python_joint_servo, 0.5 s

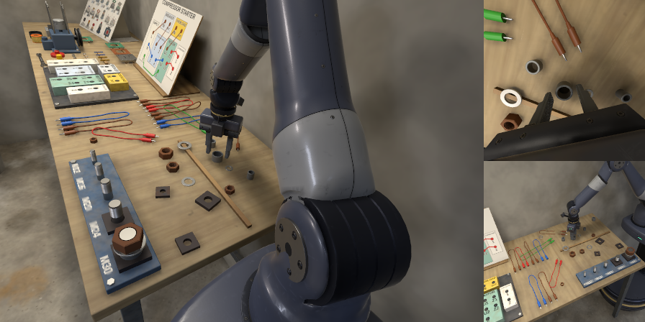R joints 23 50 83 0 46 30, 506 -193 32, 1 0 -100, -80 -59 0, 47. Torso joints 550. Base. Camera 14 225 483, 55 -59 -59, -65 -75 15
arm.servo_j([0.409, 0.881, 1.451, 0.001, 0.803, 0.524])
arm.gripper.move(0.047)
torso.move(0.550)
base.move(0.000, 0.000, 0.000)

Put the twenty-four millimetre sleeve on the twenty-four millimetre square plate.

arm.servo_j([0.409, 0.905, 1.450, 0.001, 0.779, 0.524])
